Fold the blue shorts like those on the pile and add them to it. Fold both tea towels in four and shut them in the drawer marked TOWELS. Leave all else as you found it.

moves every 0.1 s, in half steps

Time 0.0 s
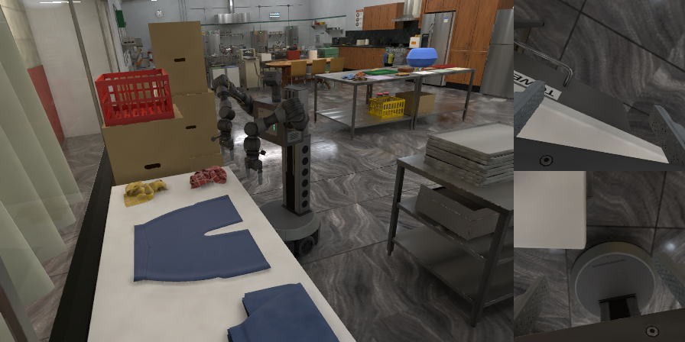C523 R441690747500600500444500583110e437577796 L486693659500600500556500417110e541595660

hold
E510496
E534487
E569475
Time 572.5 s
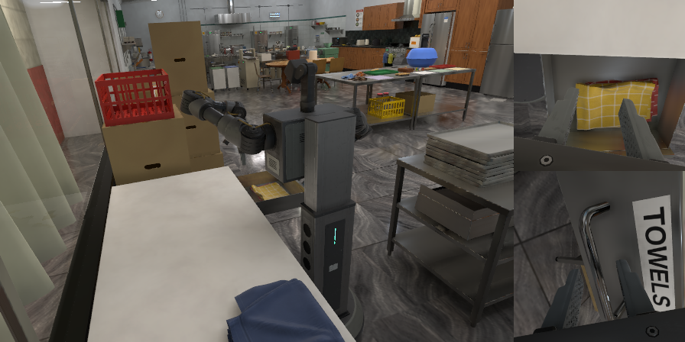C523 R551727708423558473446418481029e645640706 L472665660502599511484489598044e419574630

hold
hold
hold
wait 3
R487500495
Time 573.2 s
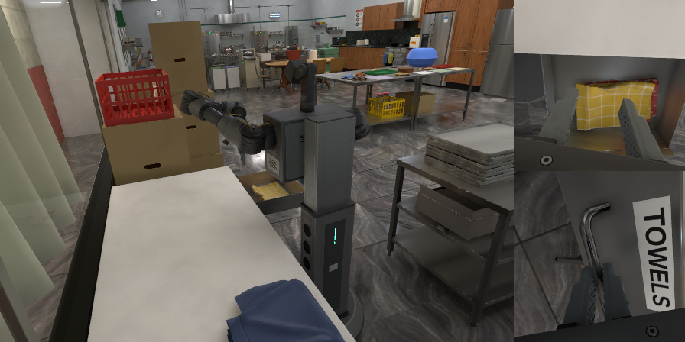C523 R551727708423558473446418481010e645640706 L472665660502599511484489598044e419574630

R475500491
R466500487
R461500487
R456500484
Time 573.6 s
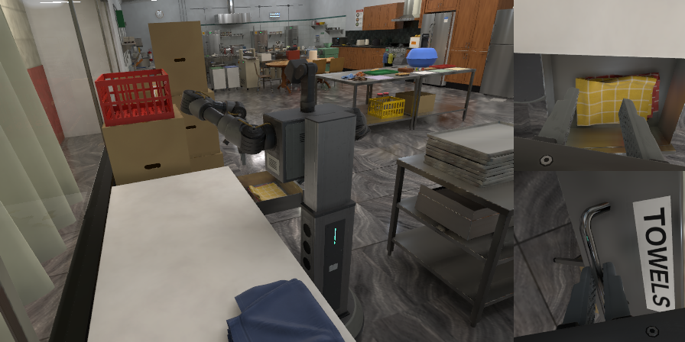C523 R546727707423558473445418481010e642641707 L472665660502599511484489598044e419574630

R448500482e465510510
R443500479e459512511
R438500479e457514510
R438500479e457516507
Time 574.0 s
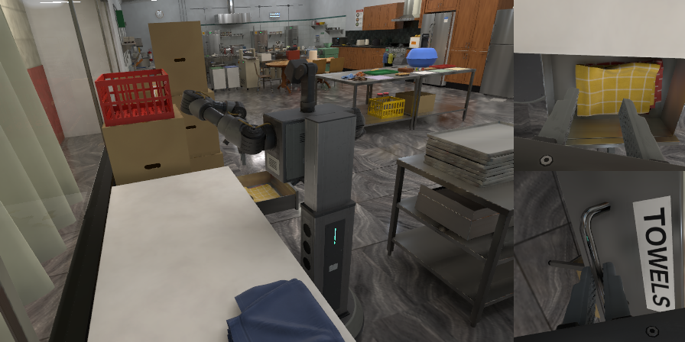C523 R536727703423558473445418481010e635643709 L472665660502599511484489598044e419574630

R438500479
R438500479
R437500478
R438500479
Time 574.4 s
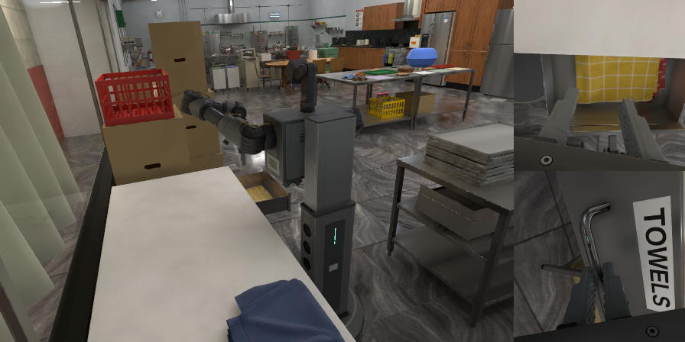C523 R524727699423558473445418481010e627646710 L472665660502599511484489598044e419574630

R438500479
R438500479
R438500479
R438500479
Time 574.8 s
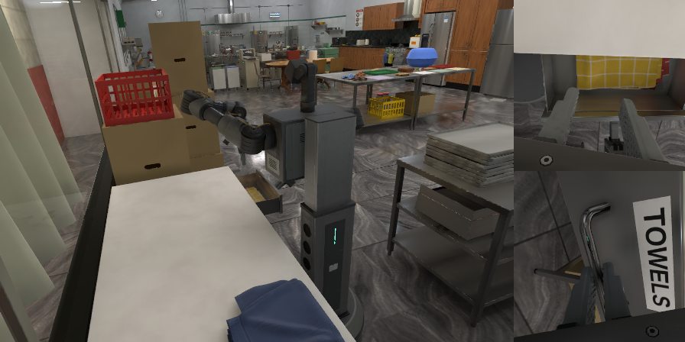C523 R512727695423558473445418481010e617650710 L472665660502599511484489598044e419574630

R438500479
R438500479
R438502479e445510496
R438502479e443508495
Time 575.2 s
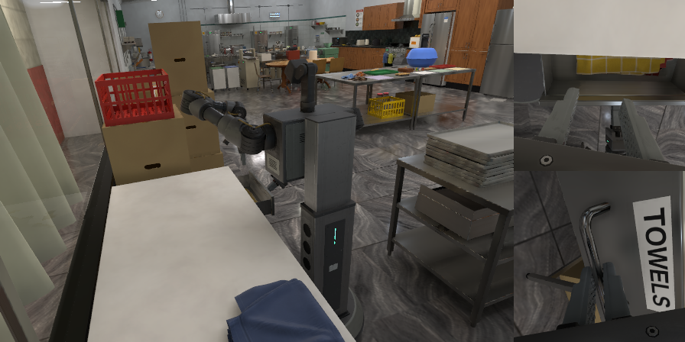C523 R501727691423558473445418481010e607652709 L472665660502599511484489598044e419574630

R438502479
R438502479
R440502480
R441502478
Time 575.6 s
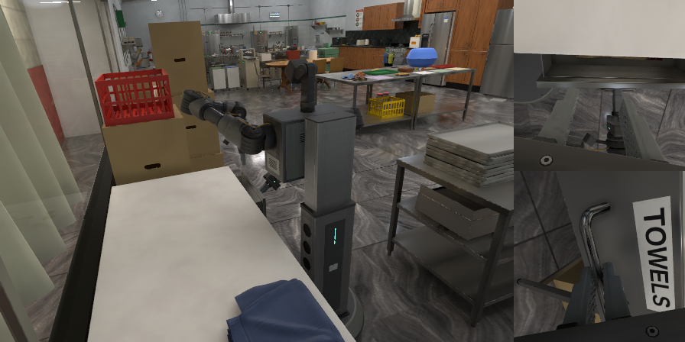C523 R489727687423558473446418481010e596654707 L472665660502599511484489598044e419574630

R443502479
R450502483
R458502485
R464502486
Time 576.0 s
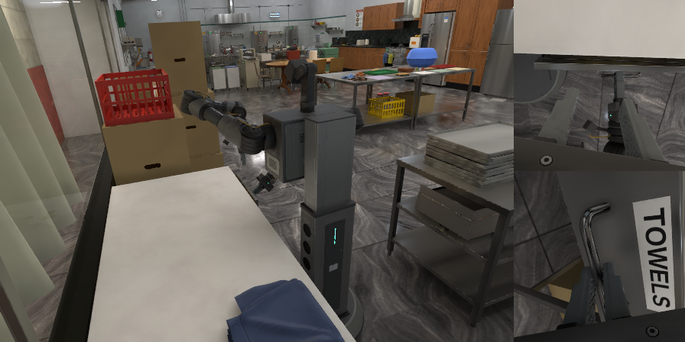C523 R479727683423558473446418481010e588655705 L472665660502599511484489598044e419574630

R464502486
R466502487
R471502490
R479502493
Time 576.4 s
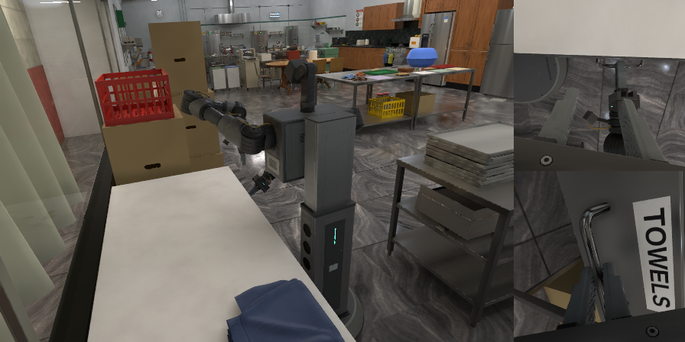C523 R473727681423558473446418481010e582656703 L472665660502599511484489598044e419574630

R485502494
hold
R498502499
hold
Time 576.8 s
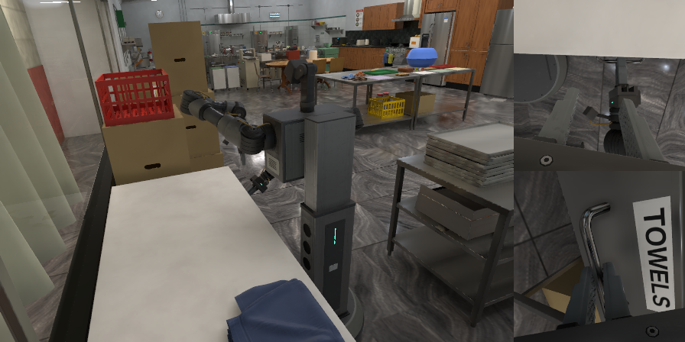C523 R470727680423558473446418481010e579656702 L472665660502599511484489598044e419574630

hold
hold
R497502498
R490502497
hold
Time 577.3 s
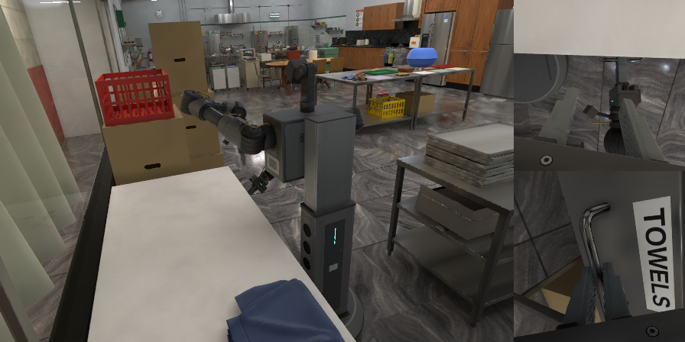C523 R469727680423557473446418481010e578656701 L472665660502599511484489598044e419574630

R500502500
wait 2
R498502499
R497502498
hold
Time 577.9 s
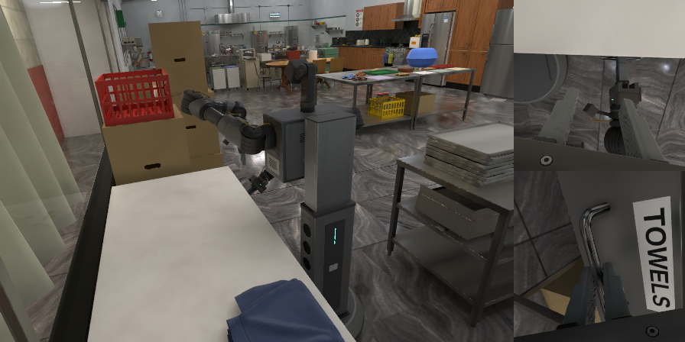C523 R469727680423558473446418481010e578656701 L472665660502599511484489598044e419574630

R497502498
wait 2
R492502498
R490502497
R489502496
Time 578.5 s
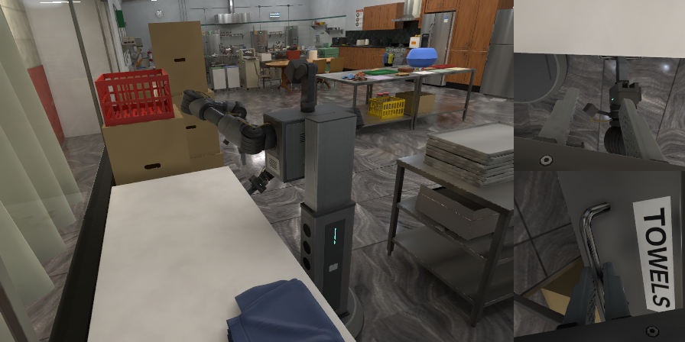C523 R469727680423558473446418481010e577656701 L473664660502599511484489598044e419574630

hold
hold
R495502497
R500502500499500502530
hold
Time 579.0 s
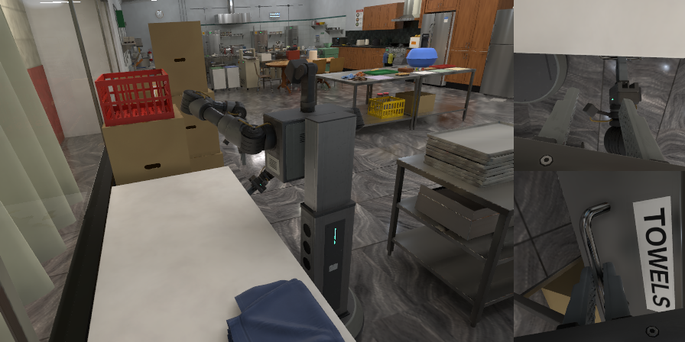C523 R469727680423558473446418481010e578657701 L472665660502599511484489598044e419574630

R500502500
hold
R502498501
R502498501
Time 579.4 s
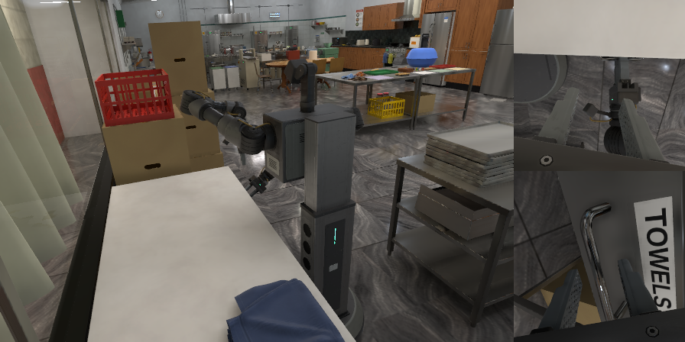C523 R468727680423557473446418481040e578657701 L472665660502599511484489598044e419574630

R503498502
R513490505
R525480509
R534474513e535476527
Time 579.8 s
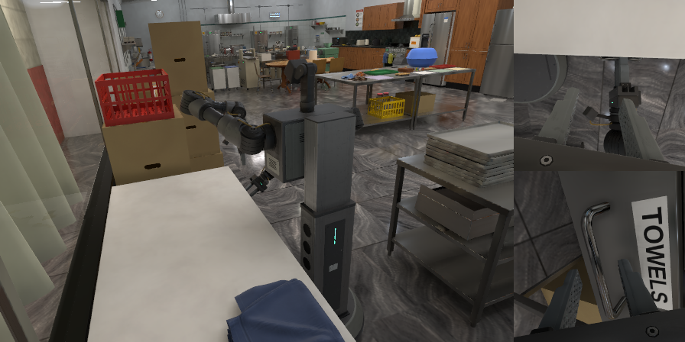C523 R471726681423557473446418481040e580656702 L472665660502599511484489598044e419574630

R539472513500500500503
R543470513499500497500
R546468512500502496508
R550468513500502491500
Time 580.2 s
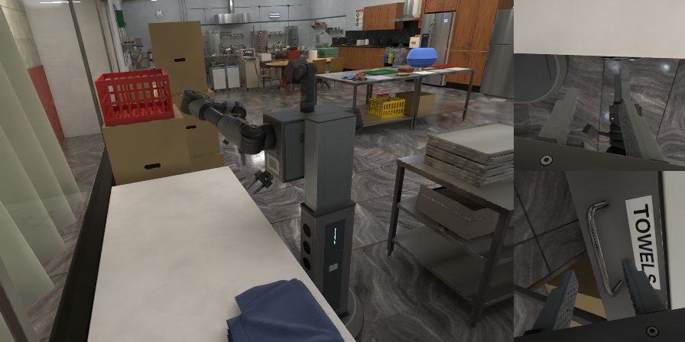C523 R479720683423558473445419481048e588651708 L472665660502599511484489598044e419574630

R555468513502502488505
R559466513502502485500
R563464511502502485506
R567462511500504484500
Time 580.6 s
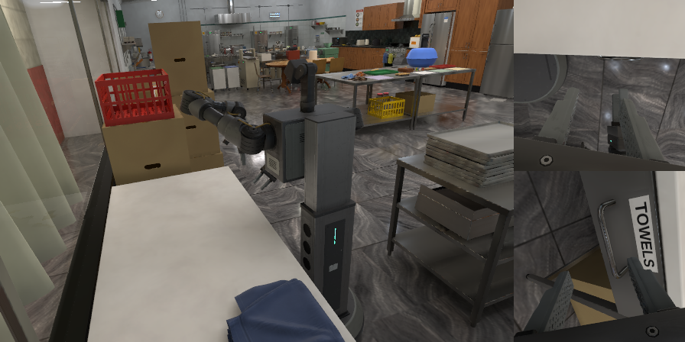C523 R490713686428565476437424481059e597643713 L472665660502599511484489598044e419574630

R571460508499504486506
R574458508501502487500
R577458507502502485503e550440522
R571462504501502487500
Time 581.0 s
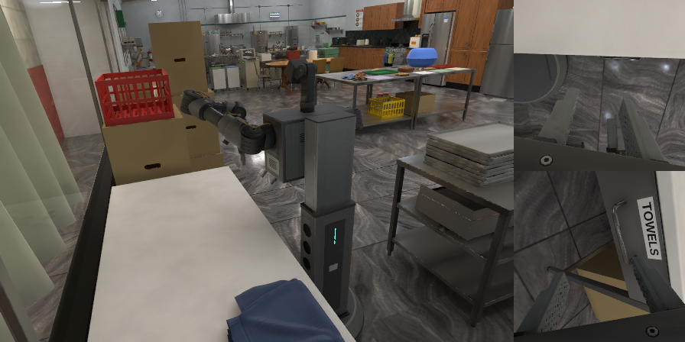C523 R505705687434572478430431483068e607634717 L472665660502599511484489598044e419574630

R563468503500502488500
R549476503500500491500
R535482504501500494500
R520490502500500496500
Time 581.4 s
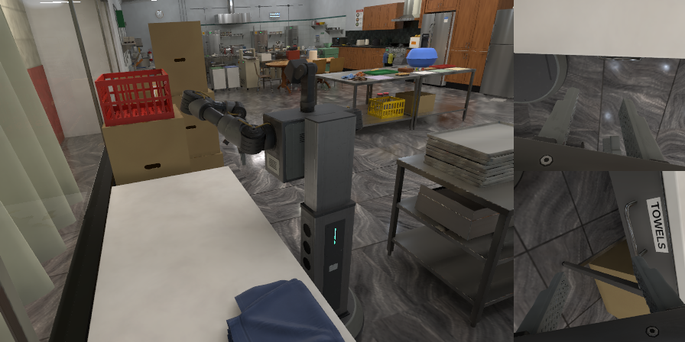C523 R515700688439576479425436483068e614626719 L472665660502599511484489598044e419574630

R507496499499500497503
hold
hold
hold
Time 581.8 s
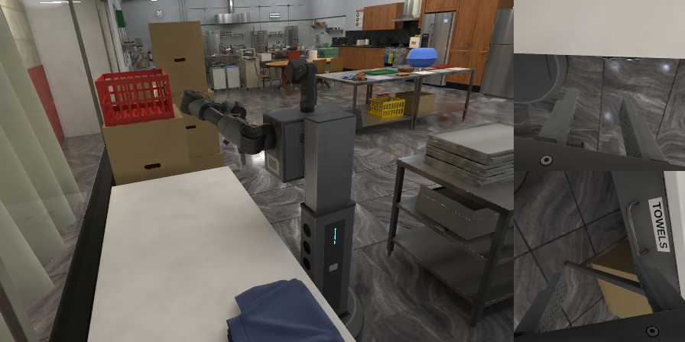C523 R516699688440577479425436483071e615626719 L472665660502599511484489598044e419574630

hold
hold
hold
hold
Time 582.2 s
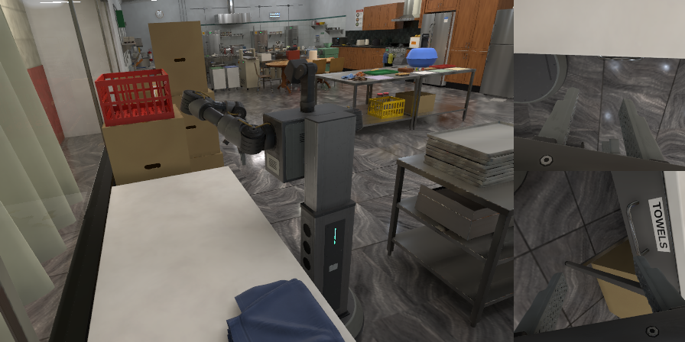C523 R516699688440577479425436483071e615626719 L472665660502599511484489598044e419574630

hold
hold
hold
hold
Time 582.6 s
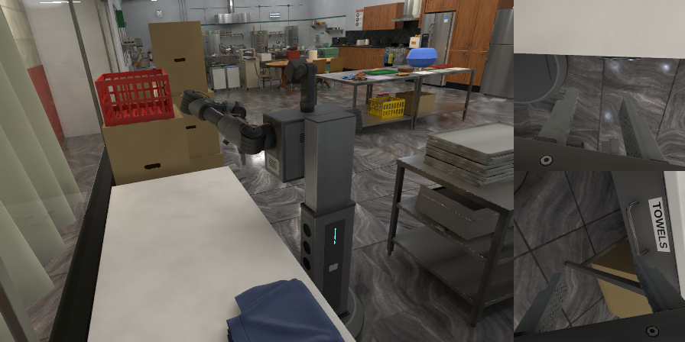C523 R516699688440577479425436483071e615626719 L472665660502599511484489598044e419574630

done
